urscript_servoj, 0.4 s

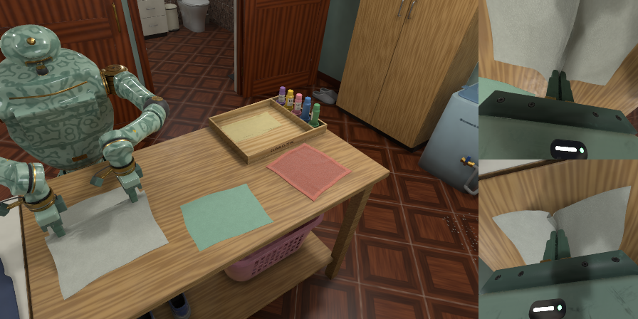R joints 119 9 -106 51 -105 105 -87, 673 -98 81, 0 0 -100, -100 -7 0, 2. L joints 105 16 -75 63 126 -127 6, 654 119 82, 0 0 -100, -100 -8 0, 2. Torso joints 166. Base. Camera 1392 59 795, -65 40 -64, 52 85 0
servoj([2.0752, 0.1569, -1.8420, 0.8899, -1.8383, 1.8318, -1.5244]) # right
rq_move(250) # right
servoj([1.8271, 0.2819, -1.3016, 1.1038, 2.1983, -2.2213, 0.0961]) # left
rq_move(250) # left
set_torso([0.166])
set_base([0.000, 0.000, 0.0000])

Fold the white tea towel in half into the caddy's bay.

servoj([2.1723, 0.1603, -1.8372, 0.9115, -1.8361, 1.8807, -1.5218]) # right
rq_move(255) # right
servoj([1.9258, 0.2933, -1.3041, 1.1200, 2.2726, -2.2766, 0.1350]) # left
rq_move(255) # left
set_base([0.000, 0.000, 0.0001])
